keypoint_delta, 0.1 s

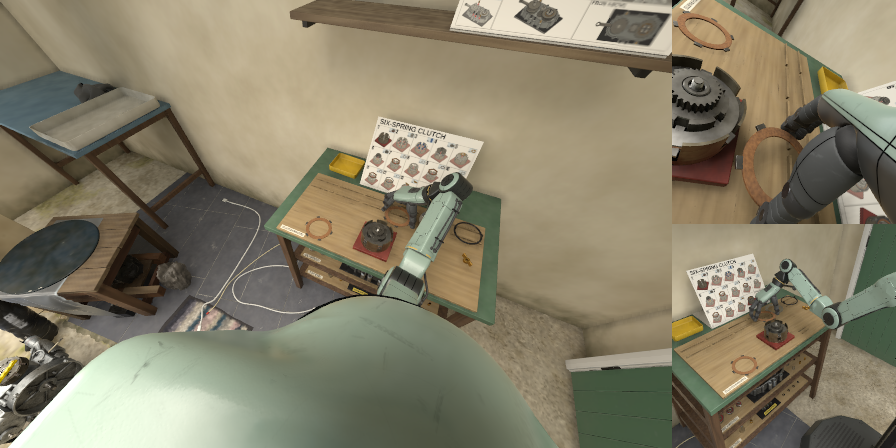R 251 697 547, 0 100 0, -70 0 72, 114, tips 19 -9 149, 32 122 150, 8 125 150, -13 50 71. Base. Camera 767, 0 81 59, 100 0 0

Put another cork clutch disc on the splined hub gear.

R492471492484499507515500495t500507501i498500500m502493501r500500500 B500500500
